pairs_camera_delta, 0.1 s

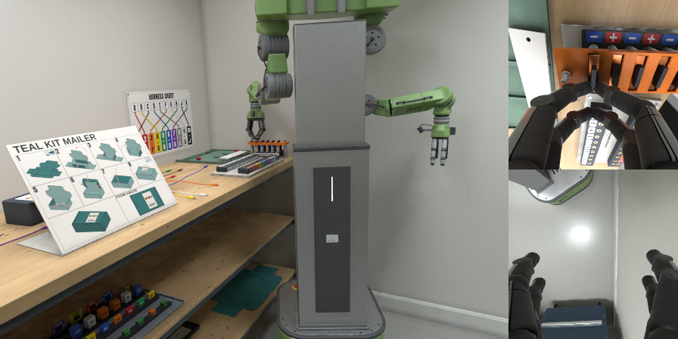R 777 -44 1537, 5 98 22, 51 -21 83, 126, tips 18 -74 147, 18 74 147, -18 74 147, -18 -74 147. L 9 -174 1964, 0 100 4, 93 1 -37, 1, tips 18 8 146, 18 -9 146, -18 -6 145, -18 5 146. Base. Camera 370, -5 -97 -22

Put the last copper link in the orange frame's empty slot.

R: position x=+0 y=+0 z=+0 | L: position x=+0 y=+5 z=+1 rotation rx=+1.7 ry=+0.0 rz=-0.6 grip=-1 thumb thumb_x=+0 thumb_y=-10 thumb_z=-5 index index_x=+0 index_y=+15 index_z=-7 middle middle_x=+0 middle_y=+12 middle_z=-6 ring ring_x=+0 ring_y=-12 ring_z=-6 | base forward=+0 left=+0 turn_left=+0.0
